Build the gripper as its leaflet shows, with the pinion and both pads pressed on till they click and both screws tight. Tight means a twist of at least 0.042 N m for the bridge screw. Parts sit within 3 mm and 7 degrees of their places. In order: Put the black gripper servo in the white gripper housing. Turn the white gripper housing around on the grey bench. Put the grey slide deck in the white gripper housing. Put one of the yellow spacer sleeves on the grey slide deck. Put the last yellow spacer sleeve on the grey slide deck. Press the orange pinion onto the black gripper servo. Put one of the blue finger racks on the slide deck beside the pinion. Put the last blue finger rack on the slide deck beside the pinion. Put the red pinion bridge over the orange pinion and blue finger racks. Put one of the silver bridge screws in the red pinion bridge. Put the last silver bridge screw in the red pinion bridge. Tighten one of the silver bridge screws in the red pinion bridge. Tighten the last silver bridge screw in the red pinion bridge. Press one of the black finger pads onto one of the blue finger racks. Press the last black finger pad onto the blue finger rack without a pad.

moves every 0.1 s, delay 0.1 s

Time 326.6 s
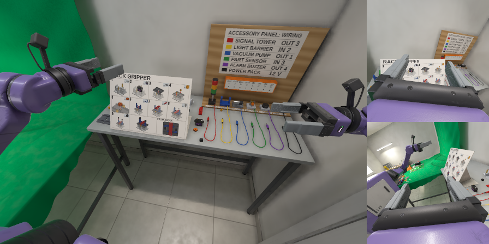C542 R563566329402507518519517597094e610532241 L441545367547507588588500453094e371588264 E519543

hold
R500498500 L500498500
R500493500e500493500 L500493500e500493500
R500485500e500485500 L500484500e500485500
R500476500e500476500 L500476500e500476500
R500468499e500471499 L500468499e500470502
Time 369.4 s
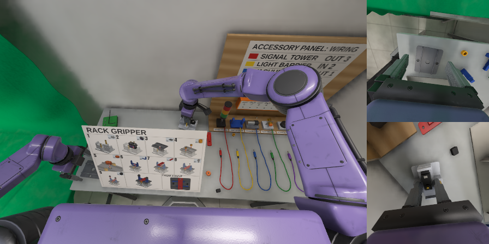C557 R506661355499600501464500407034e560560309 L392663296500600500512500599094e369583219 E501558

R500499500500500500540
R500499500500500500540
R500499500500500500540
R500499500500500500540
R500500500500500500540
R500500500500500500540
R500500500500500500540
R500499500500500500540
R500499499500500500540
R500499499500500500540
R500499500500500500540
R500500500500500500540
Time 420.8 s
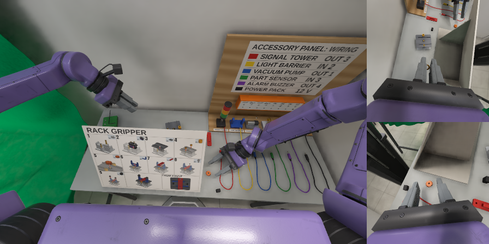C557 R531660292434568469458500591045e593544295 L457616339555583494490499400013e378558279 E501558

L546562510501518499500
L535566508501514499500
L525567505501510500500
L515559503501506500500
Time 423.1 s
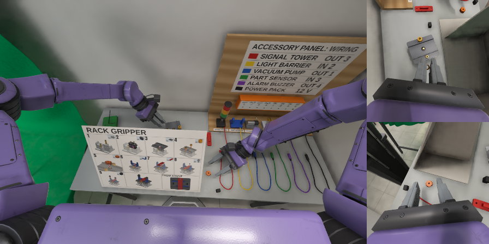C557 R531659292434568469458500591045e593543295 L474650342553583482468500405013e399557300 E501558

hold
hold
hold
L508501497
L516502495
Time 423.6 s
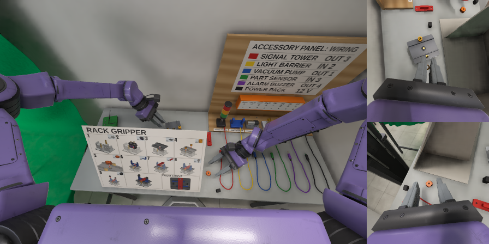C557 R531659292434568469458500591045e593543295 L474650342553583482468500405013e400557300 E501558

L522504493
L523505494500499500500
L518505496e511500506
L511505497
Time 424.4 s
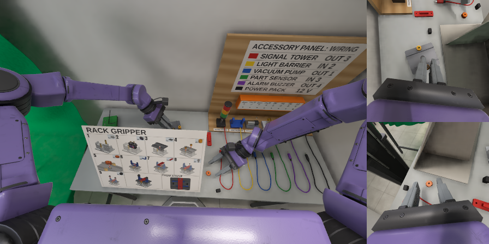C557 R531659292434568469458500591045e593543295 L482653340553583482469500405013e404557303 E501558

L500505500
L500503500
hold
hold
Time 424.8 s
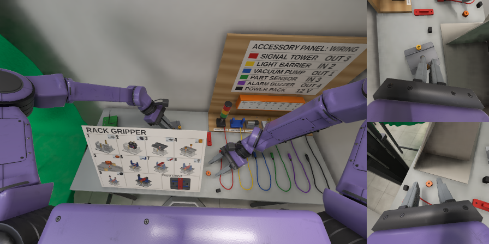C557 R531659292434568469458500591045e593543295 L482654340553583482469500405013e404558303 E501558

hold
L500505500
L500510500
L500510500
hold
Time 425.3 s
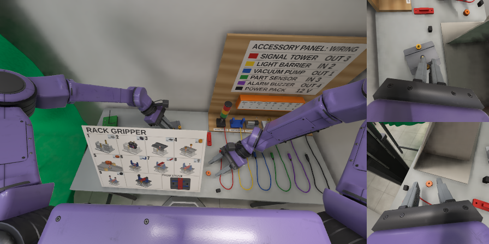C557 R531659292434568469458500591045e593543295 L482656340553583482468500405013e405560304 E501558

hold
hold
hold
L500500500500500500514
L500500500500500500507
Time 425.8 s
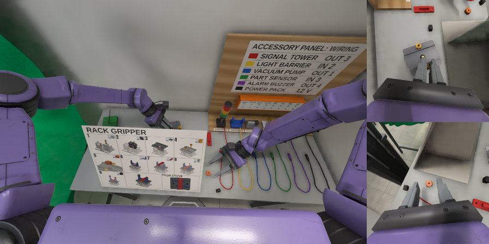C557 R531659292434568469458500591045e593543295 L482657340553583482469500405021e405560304 E501558

hold
hold
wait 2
R494509497500499500500 L500494500
R489518495500498500500 L499489500
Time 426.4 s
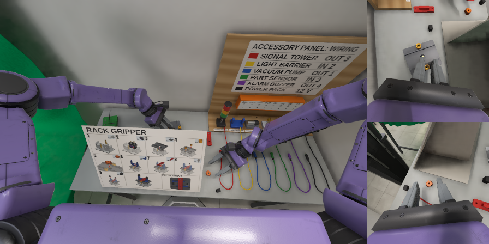C557 R530660292434568469458500591045e593544295 L482657340553583482469500405020e405560304 E501558

R485526493500497500500 L497488502500497501500
R485527492 L493490505500493502500
R488522494500498500500 L486493509501488503500
R491515495 L480495513501483505511e494482492
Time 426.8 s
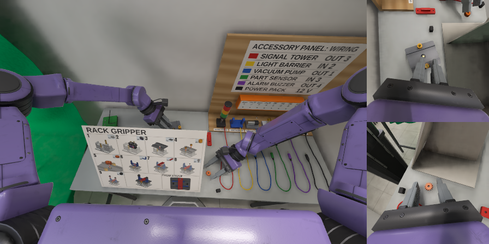C557 R526667290434568467455500590045e592550299 L481654341553584485472500404020e404558303 E501558

L475496515501478506500e495479491
L473496516501476507500e497476491
L472496515500474507500e499475491
L471496515500474507500
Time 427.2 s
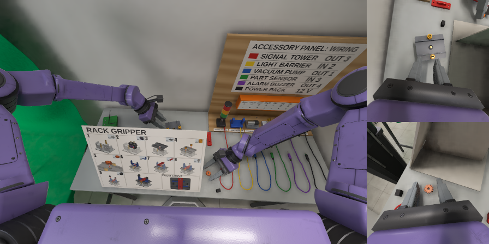C557 R525669290435568467455500589045e591554301 L474653345550587497494500400031e402552301 E501558

L470497514499474507500e502478492
L470497513499474508500e503479492
L470497511499474508500e507478493
L471497509498474508500e512475494
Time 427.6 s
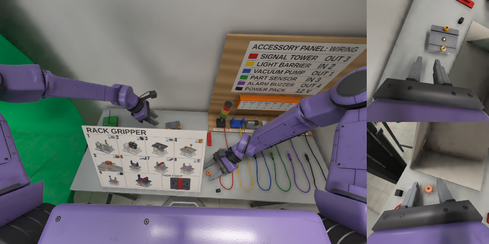C557 R525670290435568467455500589045e591554301 L464652350541591510525499403031e403544297 E501558

L471497508498474507500e517474496
L471497507497474507500e517476496
L471497506497474507500e516479496
L471497504496474507500e517481496
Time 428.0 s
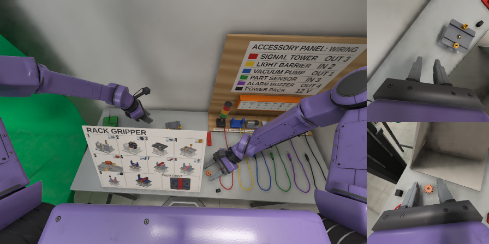C557 R525670290435568467455500589045e590554301 L455651352530594517550499414031e407537296 E501558

L471497503496474506500e519481497
L472496501495474506500e518483497
L472496500495474506500e515486497
L473497499495474505500e514488497
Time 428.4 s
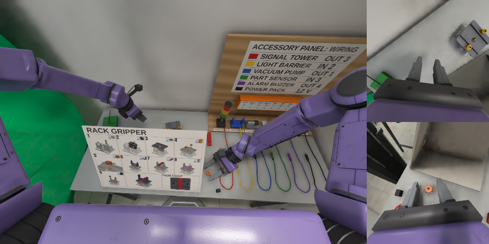C557 R525670290435568467455500589045e591554301 L447650353521596519570499428031e411533295 E501558

L473497497494474505500e512490497
R500500500 L473497496494474504500e509492497
L474497495494474504500e507493497
L473497494493474504500e507493497
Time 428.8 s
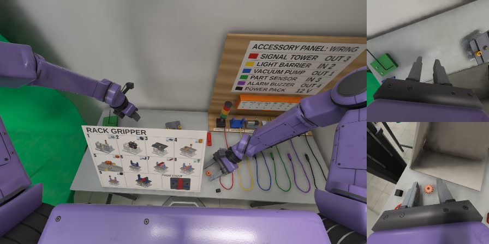C557 R525669290435568467455500589045e591554301 L439649352511598518587499450031e414529294 E501558

L474497492493474503500
L474497491493474503500
L476497490493474502500e498497497
L476497488493474502500e495497496
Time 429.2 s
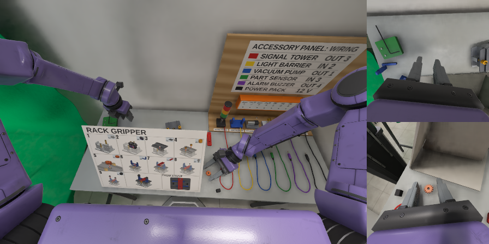C557 R525669290435568467455500589045e591554301 L430648349503599512598500479031e416527293 E501558

L477497487492474501500e494498496
L476498486492474500500e491499495
L477498485492474500500e488500495
L478498484493474500500
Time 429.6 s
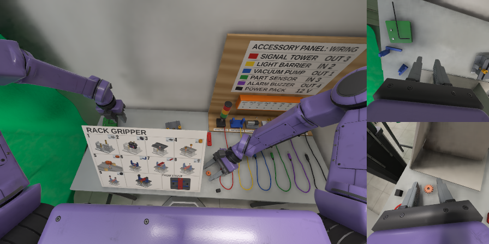C557 R525670290435568467455500589045e591554301 L424648346501600505600499504031e414527292 E501558

L478498483493474499500
L479499482493474499500e485501492
L479500481493474498500e480503491
L480501480493474497500
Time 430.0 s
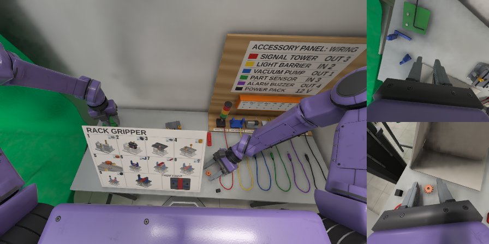C557 R525670290435568467455500589045e591554301 L416647340501600497594500534031e409527289 E501558

L480501479493474497500
L481502478493474496500e479504488
L481504477493474496500e476506486
L482506476494474495500
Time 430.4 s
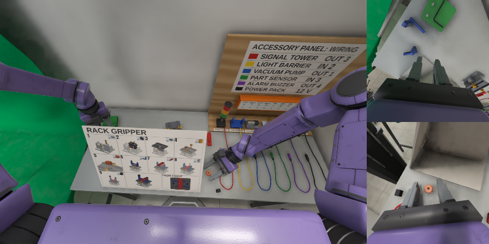C557 R525670290435568467455500589045e591554301 L411647335506599492583500556031e404527287 E501558

L482509477494475495500
L484511478495477496500
L487515481496481496500e480510492
L490516486497486497500e480513493
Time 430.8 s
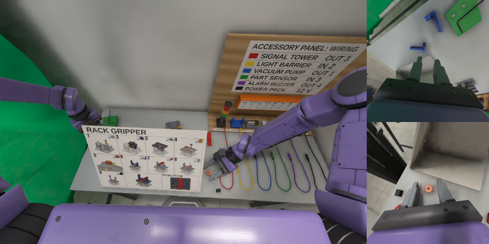C557 R525669290435568467455500589045e591554301 L406650328514598488566500576031e397529283 E501558

L494515491498491498500e483513495
L496511495
hold
L500503499
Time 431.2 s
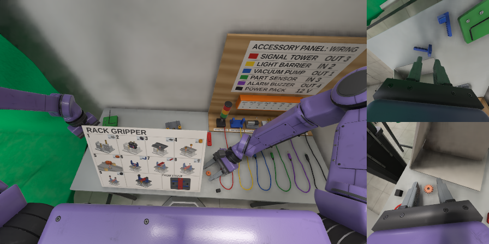C557 R525669290435568467455500589045e591554301 L404655325517598488557500582031e391534281 E501558

hold
hold
hold
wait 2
R500500500500500500460
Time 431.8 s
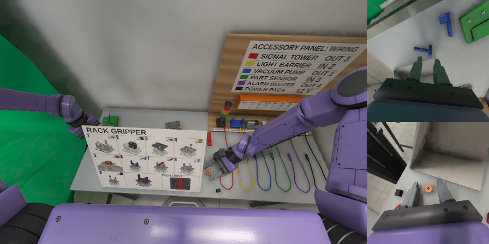C557 R525669290435568467455500589045e591554301 L404655324517598488557500582031e391534281 E501558

R500500500500500500460
R500500500500500500464
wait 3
R501496503
R503491508500502500500
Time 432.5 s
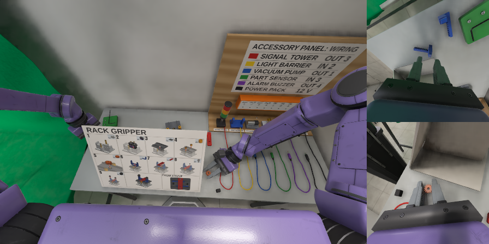C557 R525669290435568467455500589023e591554301 L404655325517598488557500582031e391534281 E501558

R506483521500505500500
R508476535500509500500
R508469550500513500500
R507464561500516500500
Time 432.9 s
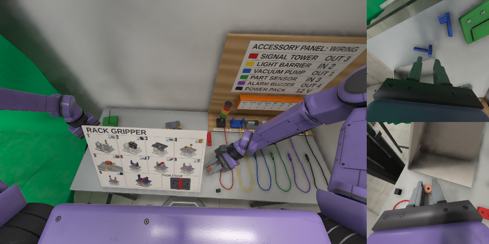C557 R526666294434568470458500591023e591550299 L404655325517598488557500582031e391534281 E501558

R501459566500519500500
R493456567500521500500e497473488
R483453565500522501500
R473453561500523501500
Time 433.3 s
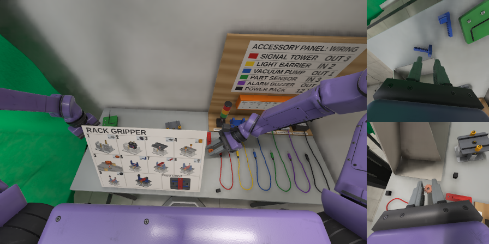C557 R527654313429569482476501597023e590541295 L404655324517598488557500582031e391534281 E501558

R461456555501523501500
R450463549501524500500
R441475540501523500500
R437490532500522500500
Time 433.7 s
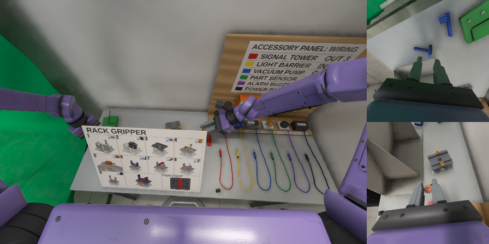C557 R515640333427568502503500600023e583533294 L404655325517598488557500582031e391534281 E501558

R442511522500518500500
R452529514500514501500
R468537508500509500500
R482537504
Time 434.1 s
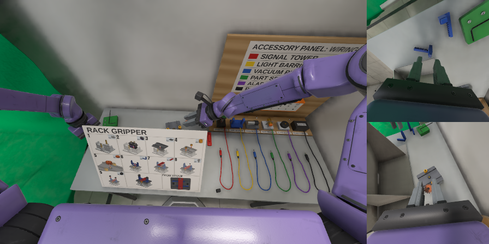C557 R498642340428568515521500598023e580542300 L404655325517598488557500582031e391534281 E501558

R492529501500503500500
R497520499
R499511499
hold
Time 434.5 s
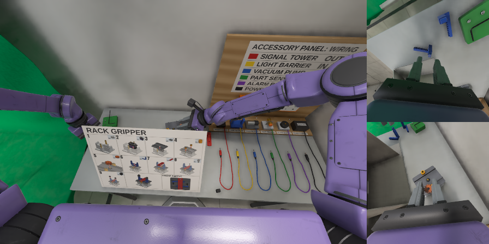C557 R494651341429568517524501597023e582551303 L404655324517598488557500582031e391534281 E501558

R500502500
hold
hold
hold
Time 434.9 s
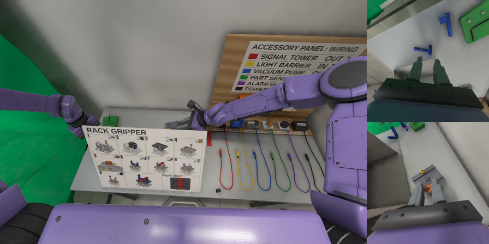C557 R494652341429568517524501597023e582552303 L404655325517598488557500582031e391534281 E501558

hold
R490501502
R480503504
R472507505
R471511505501500500500
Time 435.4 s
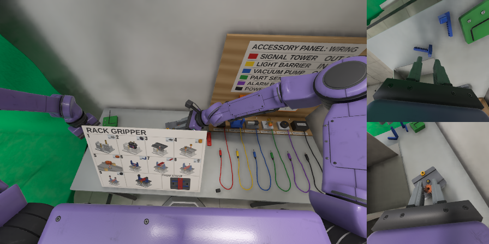C557 R491652341429568517524501597023e580552304 L404655325517598488557500582031e391534281 E501558

R479511504
R488510502
R496508501
R499507500
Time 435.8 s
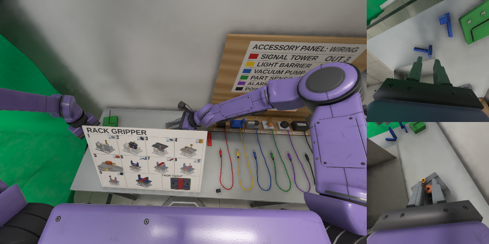C557 R485656343429568518524500597023e576557306 L404655324517598488557500582031e391534281 E501558

R500508500
R500509500
hold
hold
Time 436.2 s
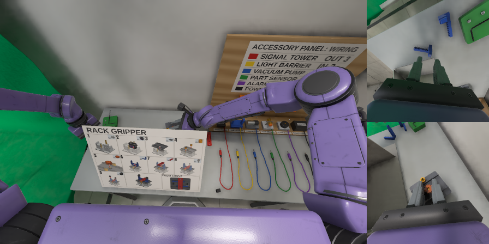C557 R484658343429568518524500597023e576561307 L404655325517598488557500582031e391534281 E501558

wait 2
R500504499
R500505499
R500506499
hold
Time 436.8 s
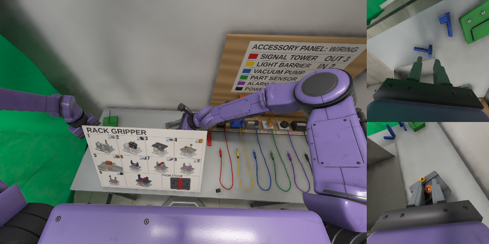C557 R484659343429568518524500597023e577562307 L404655325517598488557500582031e391534281 E501558

hold
hold
R500501499
R500498499
R500497499
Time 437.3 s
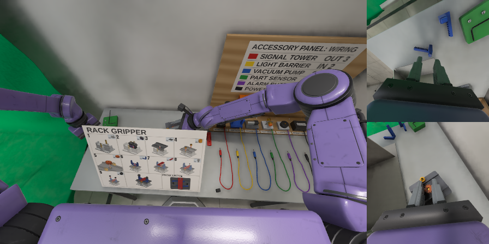C557 R484659343429568518524499597023e577562307 L404655325517598488557500582031e391534281 E501558

R500496500
R500496500
hold
hold
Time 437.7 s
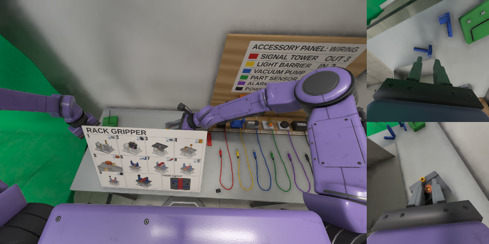C558 R484658343429568518524500597023e576560307 L404655324517598488557500582031e391534281 E501558

hold
hold
hold
hold
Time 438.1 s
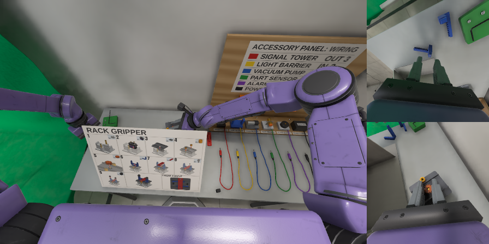C557 R484658343429568518524500597023e576560307 L404655325517598488557500582031e391534281 E501558

R500502500
R500504500
hold
R500503500500500500515
R500501500500500500506
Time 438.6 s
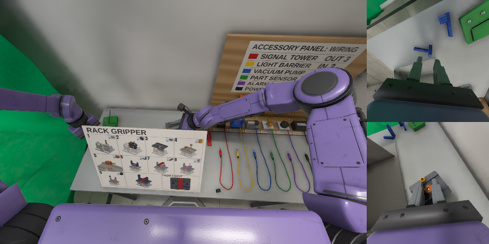C557 R484659343429568518524500597037e576561307 L404655324517598488557500582031e391534281 E501558

hold
hold
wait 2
Le494503496
Le483510488
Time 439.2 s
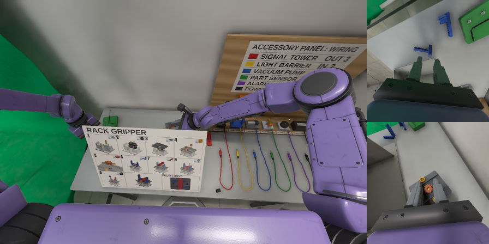C557 R484659343429568518524500597029e576561307 L404655324517598488557500582031e391534281 E501558

Le473518481
Le466525475
Le465531474
Le465536472
